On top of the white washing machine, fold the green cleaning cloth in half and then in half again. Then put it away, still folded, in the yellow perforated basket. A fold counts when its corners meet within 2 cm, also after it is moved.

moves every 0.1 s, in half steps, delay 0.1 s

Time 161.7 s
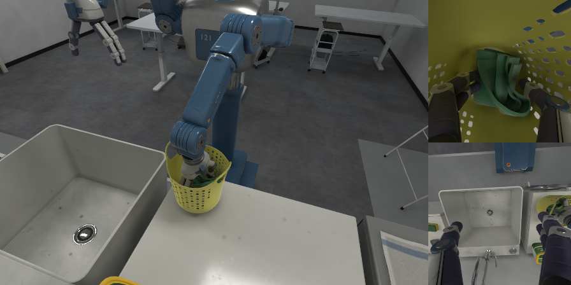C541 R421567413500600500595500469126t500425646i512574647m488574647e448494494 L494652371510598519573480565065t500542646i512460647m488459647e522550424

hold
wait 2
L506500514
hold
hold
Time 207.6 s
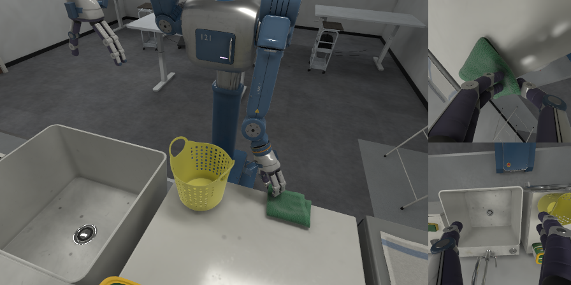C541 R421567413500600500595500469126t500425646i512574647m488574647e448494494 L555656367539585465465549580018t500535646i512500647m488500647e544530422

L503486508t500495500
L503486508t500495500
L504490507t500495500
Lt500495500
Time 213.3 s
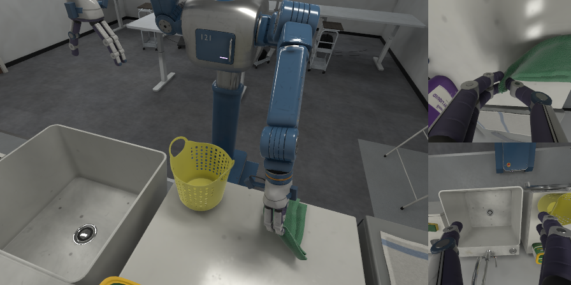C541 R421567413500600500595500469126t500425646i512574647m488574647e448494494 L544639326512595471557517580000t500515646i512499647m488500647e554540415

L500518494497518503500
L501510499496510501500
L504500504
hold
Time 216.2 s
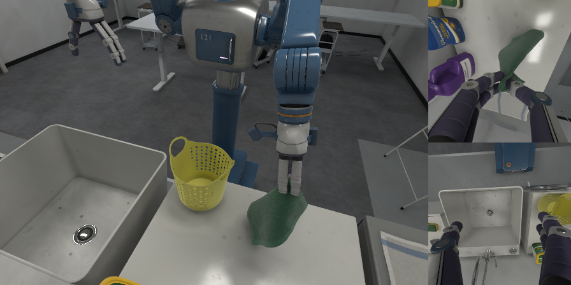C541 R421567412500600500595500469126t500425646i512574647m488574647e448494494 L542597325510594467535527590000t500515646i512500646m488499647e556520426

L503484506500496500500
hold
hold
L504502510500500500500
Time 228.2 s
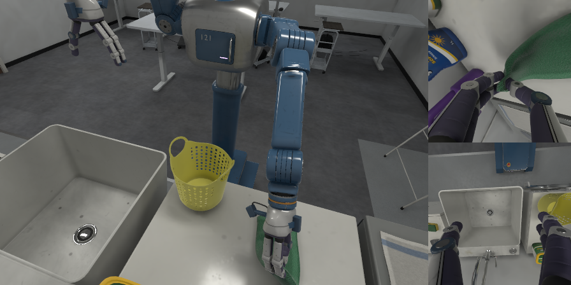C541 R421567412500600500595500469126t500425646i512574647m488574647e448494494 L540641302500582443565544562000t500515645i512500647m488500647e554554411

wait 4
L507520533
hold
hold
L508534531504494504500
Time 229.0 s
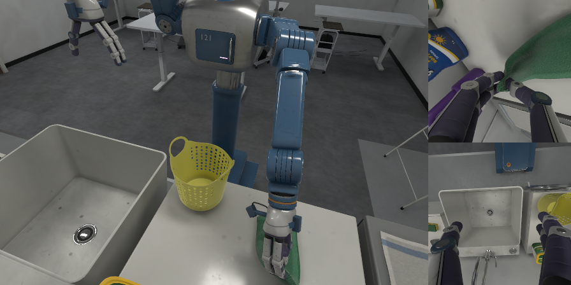C541 R421567413500600500595500469126t500425646i512574647m488574647e448494494 L540640302500582442565544562000t500515645i512500647m488500647e554554411

L506546531503488508500
L506552531503484511500
L503550528501482513500
L504550527500482514500
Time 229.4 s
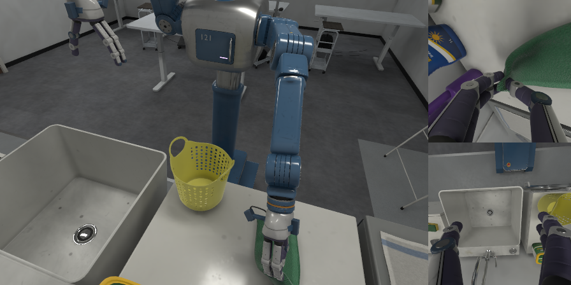C541 R421567413500600500595500469126t500425646i512574647m488574647e448494494 L540645302498581441557549566000t500515645i512500647m488499647e554557411

L504548530499484513500
L507544530499486513500
L506536528499488510500
L506526528501492504500
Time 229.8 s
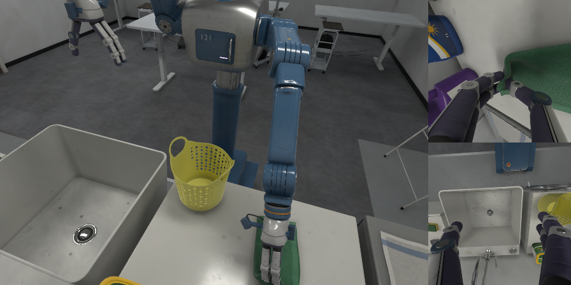C541 R421567413500600500595500469126t500425646i512574647m488574647e448494494 L539652301496578438544557569000t500515645i512500647m488499647e554563410

hold
hold
L508514534
hold
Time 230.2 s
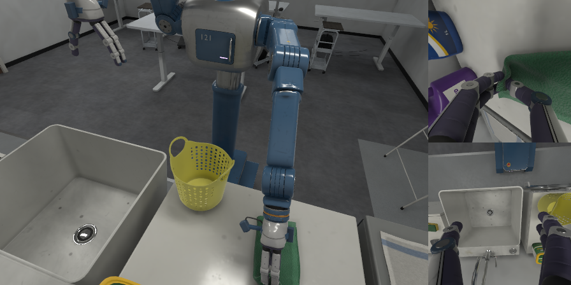C541 R421567412500600500595500469126t500425646i512574647m488574647e448494494 L539653301496577437540559570000t500515645i512500647m488499647e553564410

hold
hold
hold
L508512528
L508510528
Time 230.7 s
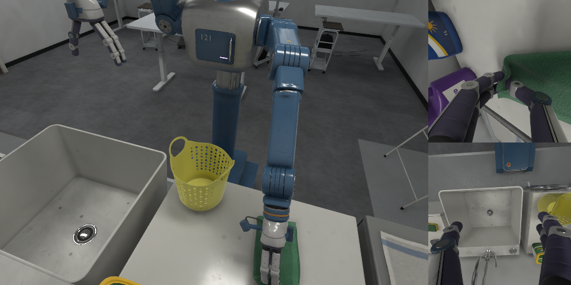C541 R421567413500600500595500469126t500425646i512574647m488574647e448494494 L539654301496577437541559570000t500515645i512500647m488499647e553564410

hold
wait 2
L507512530t500489495i500507496m500507496
L507510530t500502499i500490500m500490500
Lt500519501i500471501m500471501
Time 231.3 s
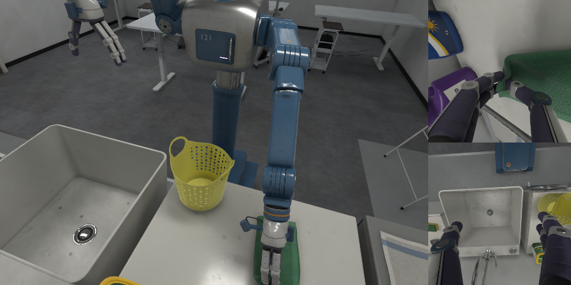C541 R421567413500600500595500469126t500425646i512574647m488574647e448494494 L539653301496577437541559570000t500515645i512500647m488499647e553564410

L507512533t500526501i500466501m500467501
L508510531t500522500i500468499m500469499
L507508530i500482499m500482499
hold
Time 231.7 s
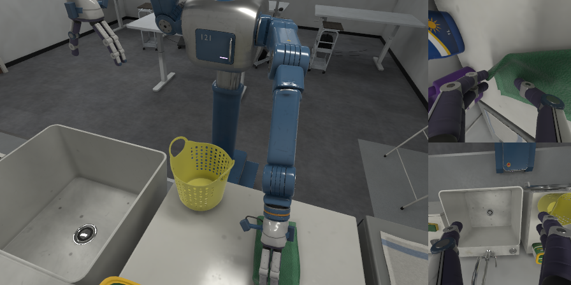C541 R421567413500600500595500469126t500425646i512574647m488574647e448494494 L539652300496577437541559570051t500537646i512468647m488468648e553563410

Lm500497500
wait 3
L508514531
L510504533508498497500
L510492535511498494500
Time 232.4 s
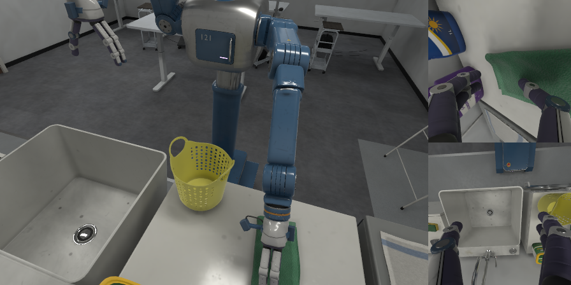C541 R421567413500600500595500469126t500425646i512574647m488574647e448494494 L538651300496577436541559570064t500541645i512460647m488460647e553563410

L513478541517498492500
L515474550523500492500
L523474559525500492500
L530486575528498492500
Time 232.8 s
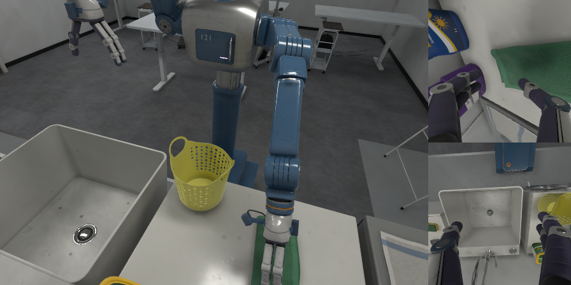C541 R421567412500600500595500469126t500425646i512574647m488574647e448494494 L539643301499581441542553573064t500541645i512460647m488460647e554557411

L534496582530496493500
L534506582530494496500
L532512578527494499500
L530520572523492500500
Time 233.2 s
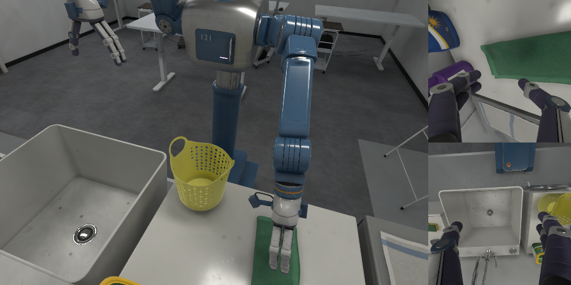C541 R421567413500600500595500469126t500425646i512574647m488574647e448494494 L544637311502589454542540581064t500541645i512460647m488460647e556546413

L527522567520492500500
L523522557516494501500
L517520545513496501500
L514518537510496501500
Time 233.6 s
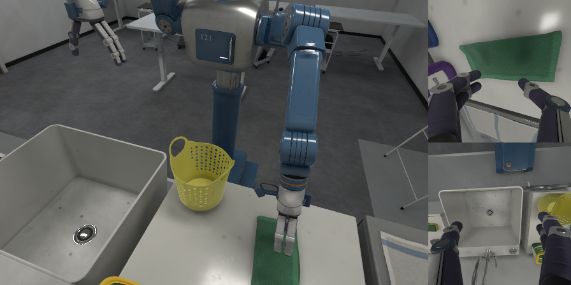C541 R421567413500600500595500469126t500425646i512574647m488574647e448494494 L549640321503594466538531587064t500541645i512460647m488460647e560541414

L511508523506496500500
hold
hold
hold
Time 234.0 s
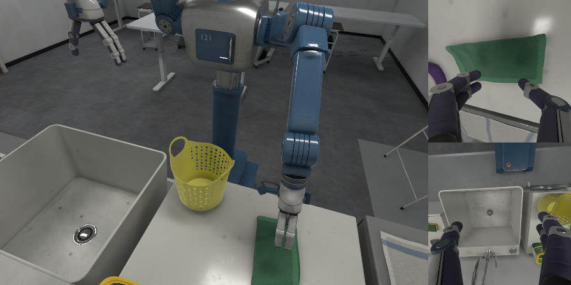C541 R421567412500600500595500469126t500425646i512574647m488574647e448494494 L550643326503595470536527589064t500541645i512460647m488460647e561541414

hold
L504498507
L499504504499498496500
L492516500494498492500
L486528497492496489500
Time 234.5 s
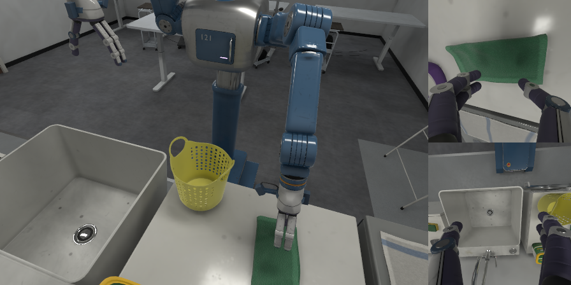C541 R421567413500600500595500469126t500425646i512574647m488574647e448494494 L549644325504595470536527589064t500541645i512460647m488460647e560541414

L489536497492496486500
L493540501493496487500
L499540504494496492500
L504532507497496494500
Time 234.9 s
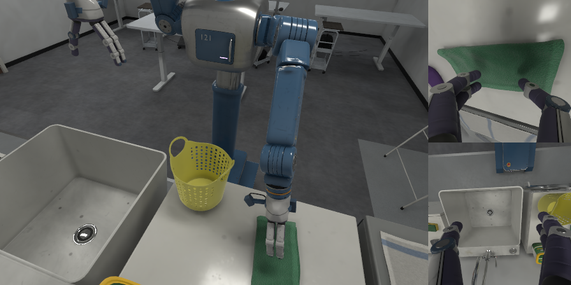C541 R421567412500600500595500469126t500425646i512574647m488574647e448494494 L547652323513593466537528589064t500541645i512460647m488460647e554548413

L506526508499498496500
L507512513497500497500
L510504527
L514500542499502499500
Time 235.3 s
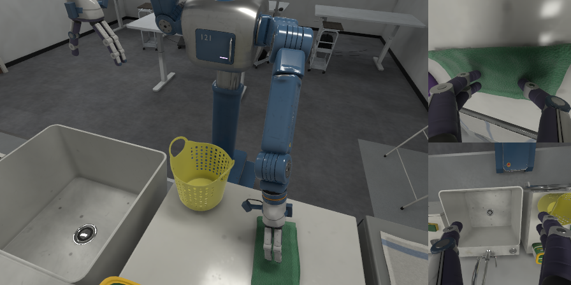C541 R421567413500600500595500469126t500425646i512574647m488574647e448494494 L547657324515592465537528589063t500540645i512460647m488460647e552552412

L518498555497502497500t500502501
L524498564499502496500
L524500567500502497500t500503501
L523500568500502497500
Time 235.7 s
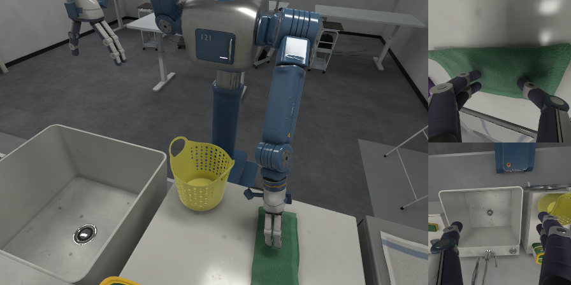C541 R421567413500600500595500469126t500425646i512574647m488574647e448494494 L549657334515592464539528588062t500539645i512460647m488460647e554544414

L524500569500502497500t500504501
L524502569500502497500
L524502564t500504500
L521502555499502499500
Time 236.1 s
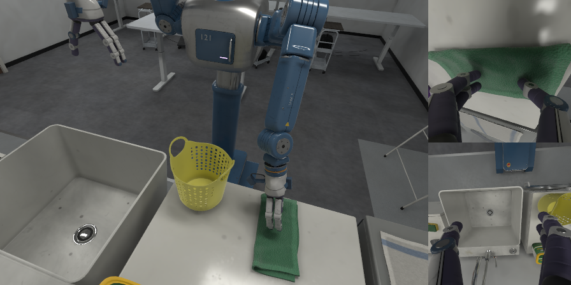C541 R421567413500600500595500469126t500425646i512574647m488574647e448494494 L552657346515592463541528587063t500540646i512460647m488460647e558536416

L518504547
L514496537499500499500t500503500
L511482525497498500500
L511470523493496499500
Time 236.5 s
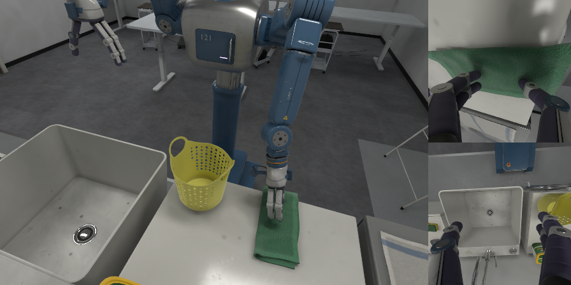C541 R421567413500600500595500469126t500425646i512574647m488574647e448494494 L555656352515591463542528586065t500542646i512460647m488460647e560532418

L513464533487494499500t500500499
L515470547486494497500t500498500
L518480555487494499500
L518492555490494499500
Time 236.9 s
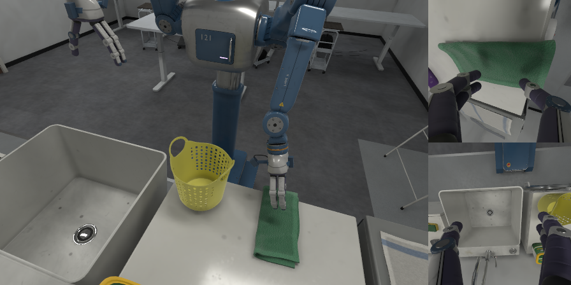C541 R421567412500600501595500469126t500425646i512574647m488574647e448494494 L556650357517589457540534585065t500543645i512460647m488460647e563525422

L515498552492496497500
L513500544494498497500
L510500535496498499500
L510500527
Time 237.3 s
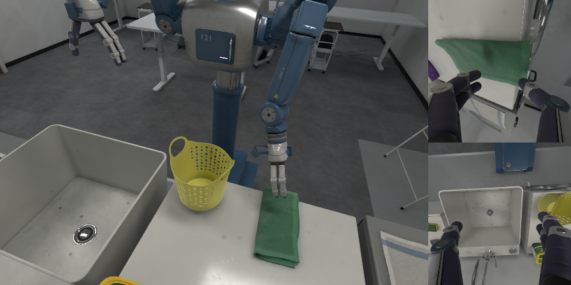C541 R421567412500600501595500469126t500425646i512574647m488574647e448494494 L558648366519586452538539584064t500542646i512460647m488460647e564522424

hold
L506500508
hold
hold
L503500506499500499500
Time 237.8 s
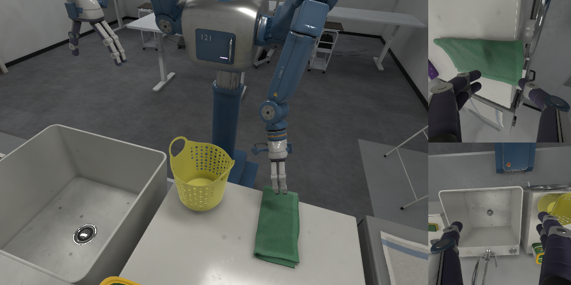C541 R421567413500600500595500469126t500425646i512574647m488574647e448494494 L559648368519585451537540584064t500541646i512460647m488460647e565521424

L504502507
L510512513497494506500
L516522516494488514500
L518532516494486520500
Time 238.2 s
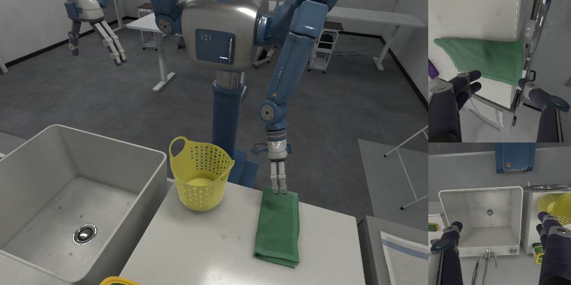C541 R421567413500600500595500469126t500425646i512574647m488574647e448494494 L559649369519585450536541584064t500541646i512460647m488460647e566522424

L516538513494486520500
L511538509493490516500
L507538504493494510500
L506532503494496508500
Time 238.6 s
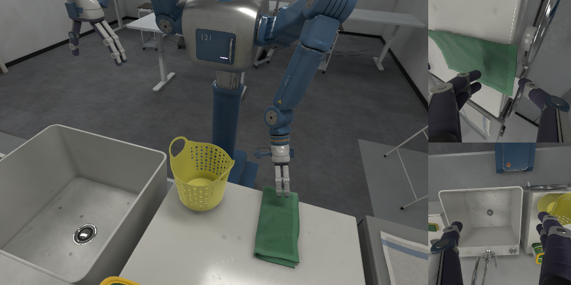C541 R421567413500600500595500469126t500425646i512574647m488574647e448494494 L561656371512584448522549584064t500541646i512460647m488460647e573528420

L504524501
L503514497497498503500
L500504489
L499498484
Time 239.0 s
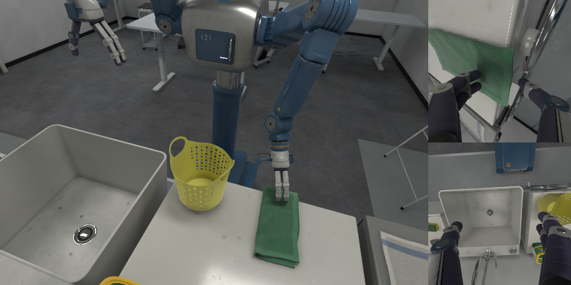C541 R421567412500600500595500469126t500425646i512574647m488574647e448494494 L561662370509583446518552583064t500541646i512460647m488460647e573534417

L499494484
L499492487
L500490489
L503486494
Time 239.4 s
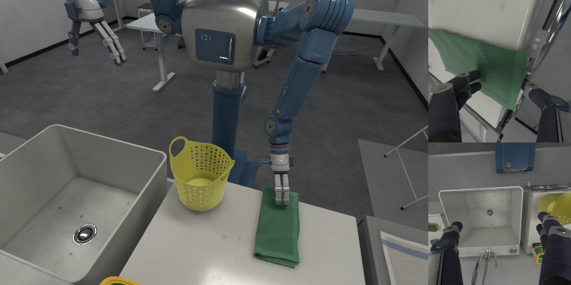C541 R421567413500600500595500469126t500425646i512574647m488574647e448494494 L560661366509583445518553583064t500541646i512460647m488460647e571534417

L504484499
L503482500
L501480499
L503480497
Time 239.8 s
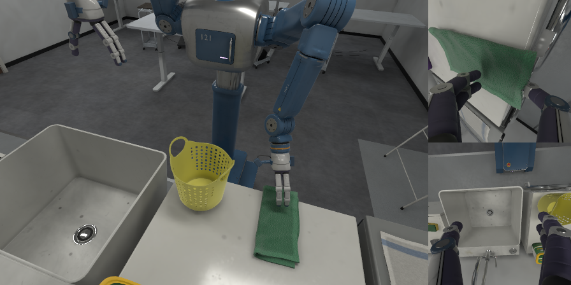C541 R421567413500600500595500469126t500425646i512574647m488574647e448494494 L560658364509583445518553583064t500541646i512460647m488460647e572531419

L503480494
L503482494
L504486496
L504490499
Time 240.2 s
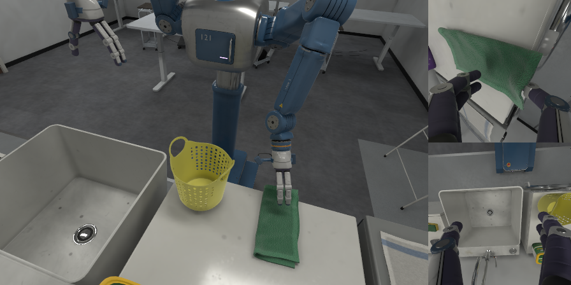C541 R421567413500600500595500469126t500425646i512574647m488574647e448494494 L559655363509583445518553583064t500541646i512460647m488460647e573529420

hold
hold
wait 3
L507502507
L507504507
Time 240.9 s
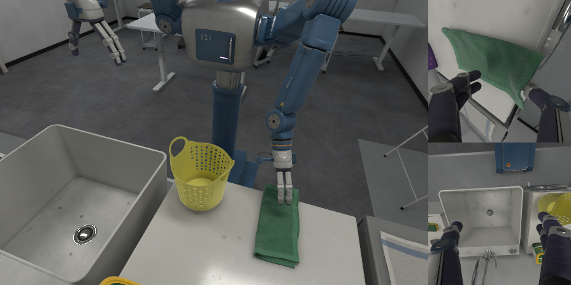C541 R421567413500600500595500469126t500425646i512574647m488574647e448494494 L559653362509583445518553583064t500541646i512460647m488460647e573528421

hold
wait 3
Lt500495500i500505500m500505500
L506498506
L506498508501500499500t500495500i500505500m500505500
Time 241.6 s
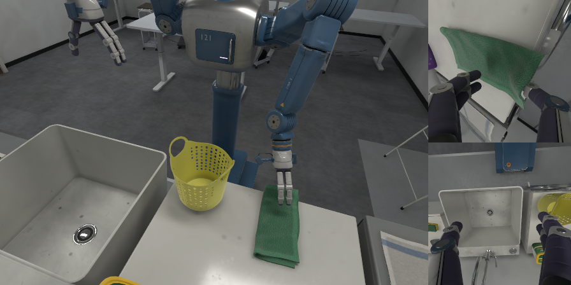C541 R421567413500600500595500469126t500425646i512574647m488574647e448494494 L559654362509583445518553583062t500541646i512461647m488461647e573528420

Lt500495500i500505500m500505500
L506498508t500495500i500505500m500505500
Lt500495500i500505500m500505500
L506500508t500495500i500505500m500506500
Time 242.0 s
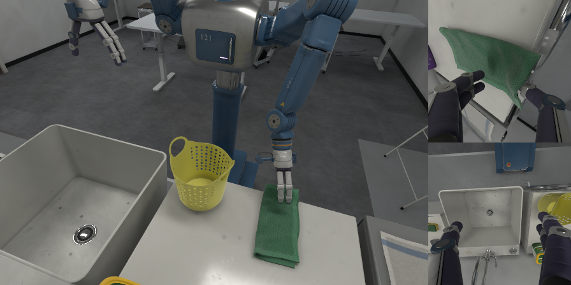C541 R421567413500600500595500469126t500425646i512574647m488574647e448494494 L560654363509584446518552583050t500534646i512467647m488467647e574528421

Lt500494500i500505500m500506500
L506500508501500499500t500494500i500505500m500506500
Lt500494500i500505500m500506500
L506498508t500494500i500505500m500506500
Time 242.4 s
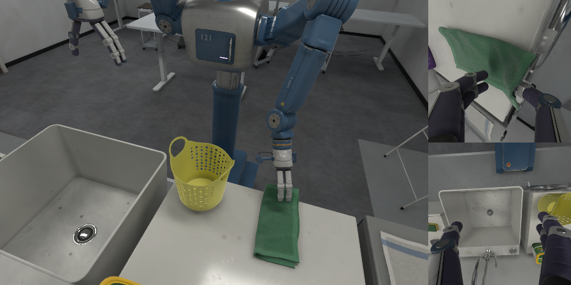C541 R421567413500600500595500469126t500425646i512574647m488574647e448494494 L560654363509584446519552584037t500528646i512473647m488474647e574528421

L506498508501498499500t500494500i500505500m500506500
Lt500494500i500505500m500506500
L506498506t500494500i500505500m500506500
L506500508t500494500i500505500m500506500
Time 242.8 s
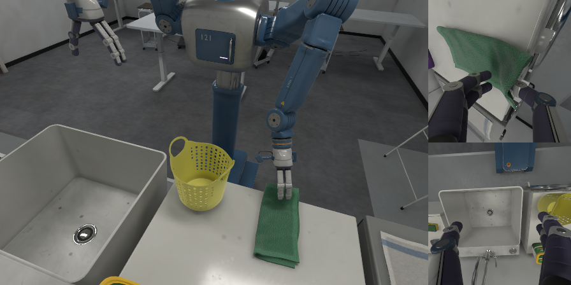C541 R421567413500600500595500469126t500425646i512574647m488574647e448494494 L560654364510584447518551584024t500520646i512479647m488481647e574527421

Lt500494500i500505500m500506500
L506502508503500500500t500494500i500505500m500506500
L506502508t500494500i500505500m500506500
Lt500494500i500505500m500506500
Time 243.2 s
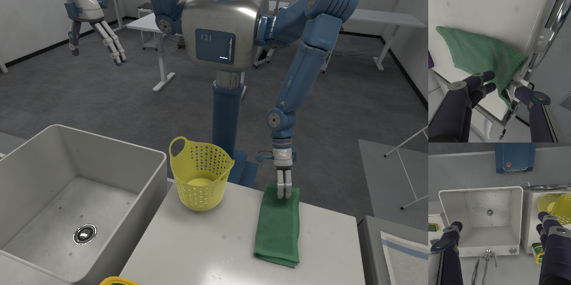C541 R421567413500600500595500469126t500425646i512574647m488574647e448494494 L560654365510584447518550584010t500513646i512484647m488487647e574527421

L506502508t500494500i500505500m500506500
L506504508t500494499i500506499m500507499
L506504508t500493499i500506500m500508499
L506502508t500497498i500506499m500509498
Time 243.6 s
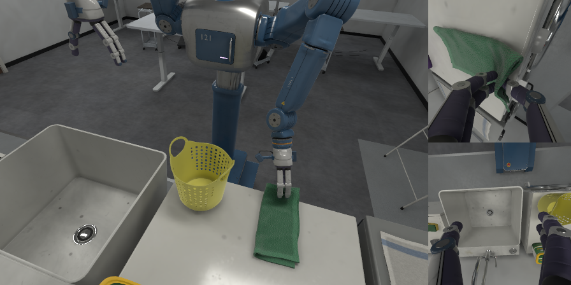C541 R421567413500600500595500469126t500425646i512574647m488574647e448494494 L560655366510585448518550585002t500509647i512489647m488491648e575528421

L506502508501500499500t500497498i500507499m500504498
Lt500497498i500508499
hold
Li500503498m500505498
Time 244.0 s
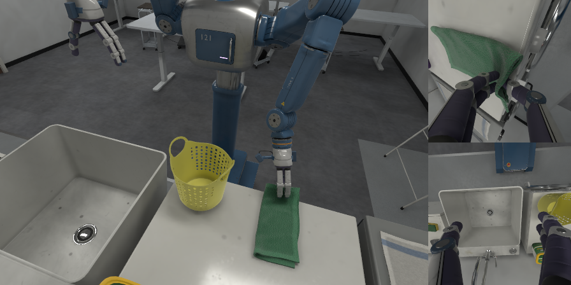C541 R421567413500600500595500469126t500425646i512574647m488574647e448494494 L561655366510585448519549585001t500511647i512492648m488492648e575528421

Lt500491496i500507496m500509496
Lt500486494i500510495m500512495
Lt500483492i500513494m500514494
hold
Lt500485492
L504498501t500494496i500504497m500504497
L503496497t500511499i500487499m500487499
L503496494497500500500t500522499i500476499m500476499
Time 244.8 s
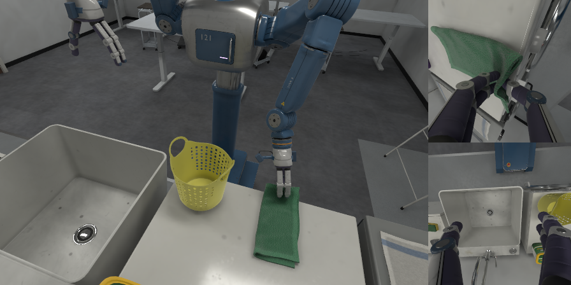C541 R421567413500600500595500469126t500425646i512574647m488574647e448494494 L560655366510585448519549585000t500510646i512493647m488493648e574528421

L503498494t500524500i500475500m500474500
L503498497496500501500t500515500i500484500m500483500
L503498500494500500500i500494500m500493500
L503502503t500501500
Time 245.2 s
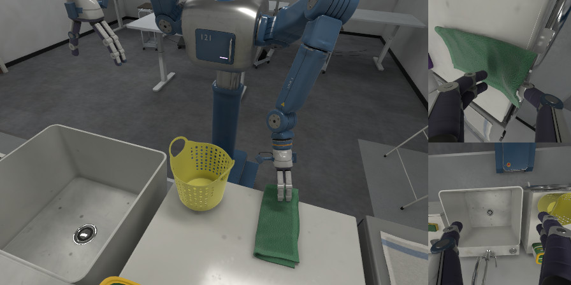C541 R421567413500600500595500469126t500425646i512574647m488574647e448494494 L560655364509584447519551584046t500532645i512469647m488469647e574528421

L504506504
L506510508
L506516514
L507522518
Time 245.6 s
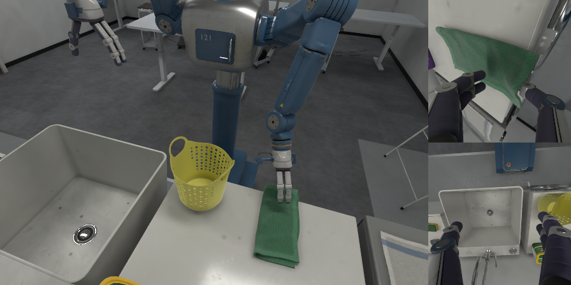C541 R421567413500600500595500469126t500425646i512574647m488574647e448494494 L560655364509583445518552583048t500534645i512468647m488468647e573529420

L508524517
L508524514
L510522516
L514518514
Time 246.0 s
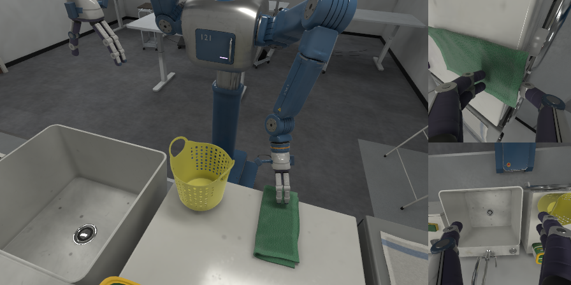C541 R421567413500600500595500469126t500425646i512574647m488574647e448494494 L561661367509583445518552583048t500534645i512468647m488468647e573533418

L520516514
L525510511
L531506509
L534504503
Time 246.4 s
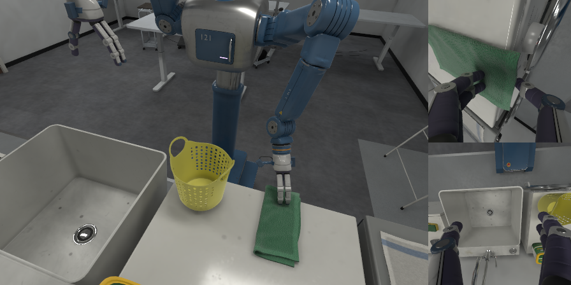C541 R421567413500600500595500469126t500425646i512574647m488574647e448494494 L563664369509583445519553583049t500534645i512466647m488468647e576536417

L533502499i500503500m500501500
L531502497i500504500
L528502497i500505500
L521502499
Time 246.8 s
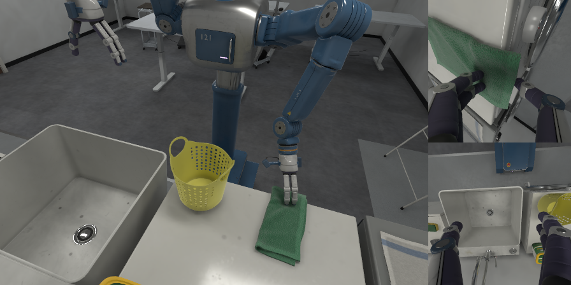C541 R421567413500600500595500469126t500425646i512574647m488574647e448494494 L569664368509583445519553583050t500534645i512465647m488467647e585538418

Li500506500
Li500506500
L506502503i500507500
Lt500506500i500499500m500494500
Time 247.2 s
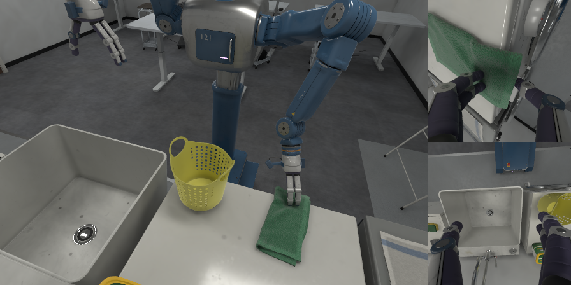C541 R421567413500600500595500469126t500425646i512574647m488574647e448494494 L571664368509583445519553583050t500534645i512466647m488468647e588538419

L506496506t500514500i500490500m500484499
L507492507i500488500m500486500
L510488504501498499500t500508500i500488500m500492500
L513490504500496500500i500494500
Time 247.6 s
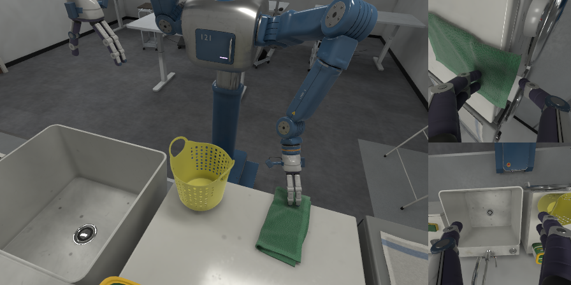C541 R421567413500600500595500469126t500425646i512574647m488574647e448494494 L571664368509583445518553583070t500544646i512459647m488456647e588537419

L520492500500492500500i500498500
L525494494500492497500
L530496490500492494500i500501500
L530500490500492494500
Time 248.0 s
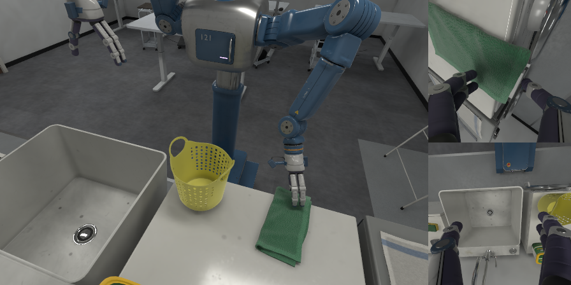C541 R421567413500600500595500469126t500425646i512574647m488574647e448494494 L573662367512583446515553584076t500547646i512453647m488454647e591537420

L528500492
L525500494499496499500
L518498499499496499500
L513498501
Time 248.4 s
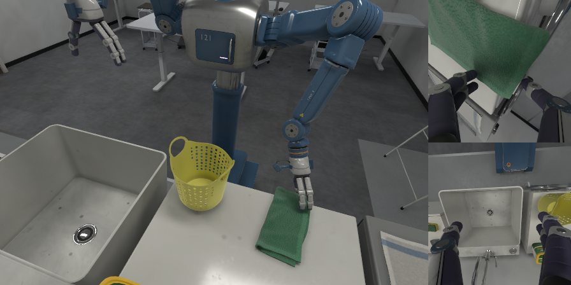C541 R421567412500600500595500469126t500425646i512574647m488574647e448494494 L578663364516583446513553584076t500547646i512454647m488454647e593538420

hold
hold
L506498506
hold
